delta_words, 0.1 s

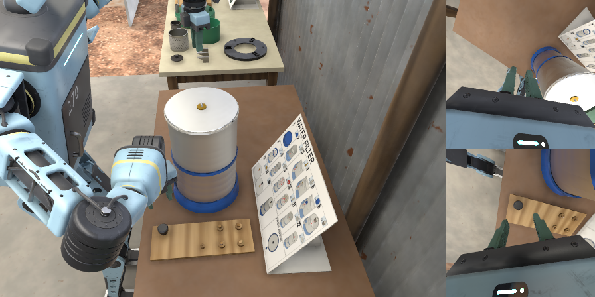R -193 792 606, -1 100 1, 84 1 54, 50. L -90 530 1039, 0 100 0, 47 0 -88, 20. Base. Camera 962, -1 69 72, 100 1 0

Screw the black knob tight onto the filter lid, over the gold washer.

R left 5 down 46 near 6 ccw 3 L right 0 B500500500
